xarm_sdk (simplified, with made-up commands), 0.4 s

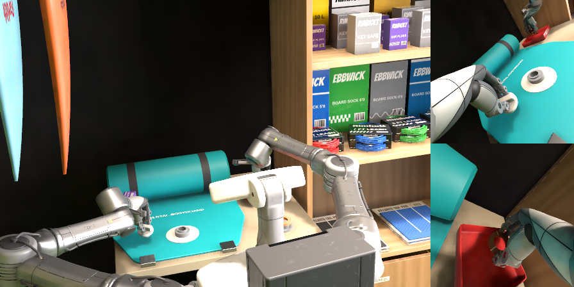R 883 -317 53, 21 -13 -97, 85 -47 25, 53, tips 13 16 134, 25 85 135, 7 84 135, -11 79 131. L 696 177 65, 24 -14 -96, -82 51 -28, 9, tips 16 -36 134, 26 -60 136, 7 -63 135, -11 -47 60. Base. Camera -758 349 863, 90 -27 -34, -31 -95 -7
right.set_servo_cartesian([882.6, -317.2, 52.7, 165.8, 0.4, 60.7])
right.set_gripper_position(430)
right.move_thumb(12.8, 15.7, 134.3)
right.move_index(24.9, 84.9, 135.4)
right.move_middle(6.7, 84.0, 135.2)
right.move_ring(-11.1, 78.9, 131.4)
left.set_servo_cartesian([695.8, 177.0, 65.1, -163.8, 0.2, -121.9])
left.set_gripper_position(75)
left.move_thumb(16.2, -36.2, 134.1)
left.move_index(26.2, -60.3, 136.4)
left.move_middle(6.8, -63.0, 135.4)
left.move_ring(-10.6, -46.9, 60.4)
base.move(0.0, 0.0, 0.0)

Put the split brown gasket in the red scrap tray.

right.set_servo_cartesian([881.9, -317.0, 27.1, 165.8, 0.4, 60.7])
right.set_gripper_position(304)
right.move_thumb(12.8, 19.3, 133.8)
right.move_index(24.9, 84.1, 135.4)
right.move_middle(6.7, 82.9, 135.6)
right.move_ring(-11.2, 79.6, 131.4)
left.set_servo_cartesian([695.9, 176.9, 65.1, -163.8, 0.1, -121.9])
left.set_gripper_position(0)
left.move_thumb(16.2, -53.2, 128.1)
left.move_index(23.9, -50.1, 132.9)
left.move_middle(6.8, -57.0, 133.4)
left.move_ring(-10.6, -46.2, 60.7)
base.move(0.1, 0.1, 0.0)
